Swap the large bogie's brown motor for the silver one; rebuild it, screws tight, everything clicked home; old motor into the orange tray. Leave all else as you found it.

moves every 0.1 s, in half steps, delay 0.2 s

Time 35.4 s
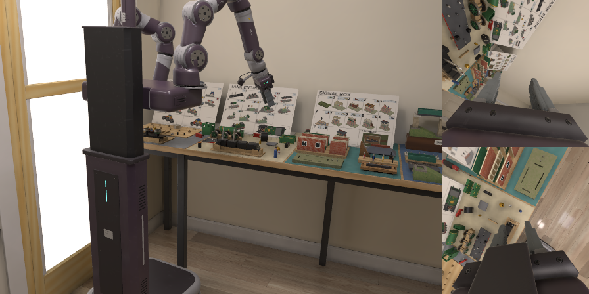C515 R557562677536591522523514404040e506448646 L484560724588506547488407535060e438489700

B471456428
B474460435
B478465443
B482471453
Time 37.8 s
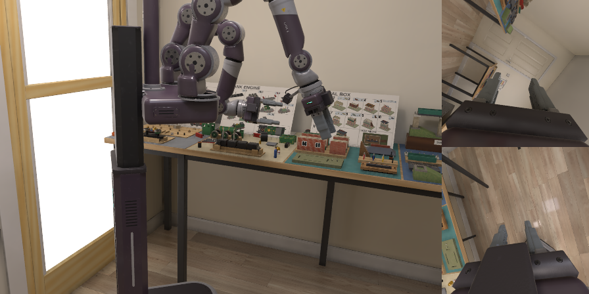C515 R580561534541591491450514415040e522448547 L560560619596506473515407534060e511489632

L497498501 B526484421
B527483418
B528483417
B529482415
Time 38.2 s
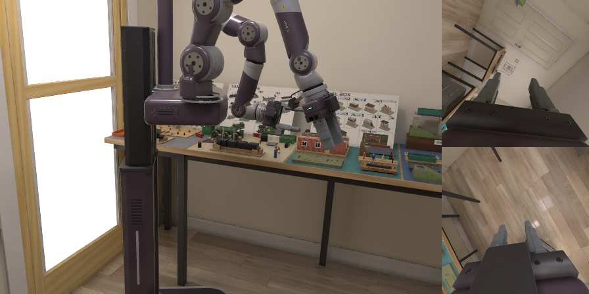C515 R575561504538591482432514428040e521448529 L574560591588506453523407530060e529489615

B529482413
B529482412
B529482411
B529481411
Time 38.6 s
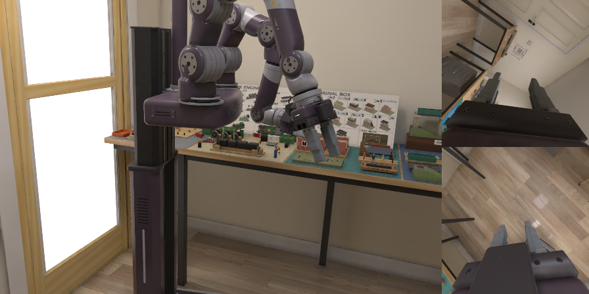C515 R561561473533591473416514447040e515448510 L582560558573506432529407523060e544488592

B530481412
B530482412
B529482413
B528482414
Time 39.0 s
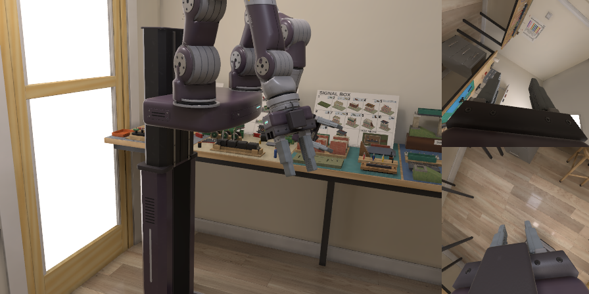C515 R539561445525591465406514470040e504448493 L581560521553506416534407515060e554488565

B528483416
B528483417
B527483420
B526484422
